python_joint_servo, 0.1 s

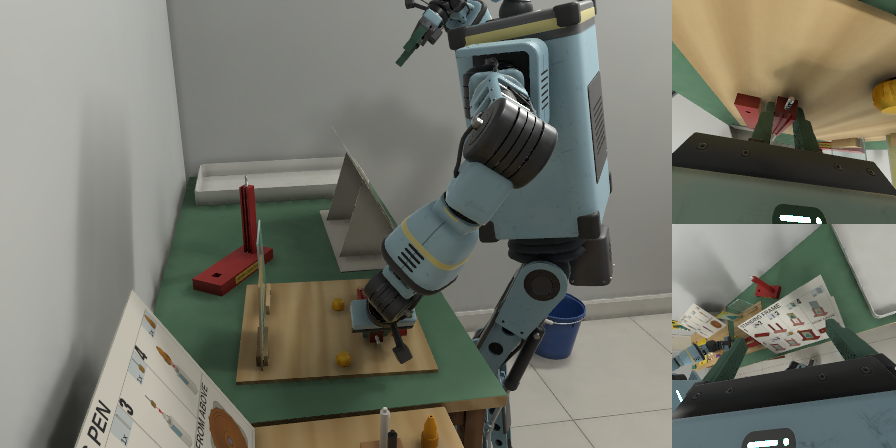R joints 76 64 -25 131 -76 81 43, 375 -210 466, 39 63 -68, 48 -76 -43, 110. L joints 95 111 -142 107 152 -30 -124, 158 465 27, 37 -54 -75, 83 56 0, 26. Torso joints 495. Base. Camera -233 1371 652, 43 -82 -38, -89 -46 -1
right.servo_j([1.325, 1.120, -0.428, 2.282, -1.334, 1.410, 0.745])
right.gripper.move(0.110)
left.servo_j([1.662, 1.932, -2.484, 1.865, 2.659, -0.522, -2.171])
left.gripper.move(0.026)
torso.move(0.495)
base.move(0.000, 0.000, 0.000)

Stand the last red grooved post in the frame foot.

right.servo_j([1.324, 1.121, -0.427, 2.282, -1.333, 1.410, 0.744])
left.servo_j([1.627, 1.945, -2.438, 1.885, 2.640, -0.528, -2.148])
left.gripper.move(0.000)
